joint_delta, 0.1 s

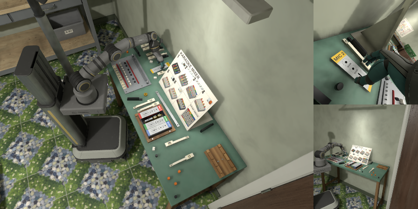R joints -36 64 4 42 -40 84 110, 559 253 44, 0 0 -100, 44 -90 0, 48, tips 13 9 105, 20 70 105, 5 69 105. Torso joints 502. Base. Camera 470 -802 1247, 3 51 -86, 100 -5 1

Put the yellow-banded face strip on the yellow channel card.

R507489499521500488500501t500500500i500500500 B498505500
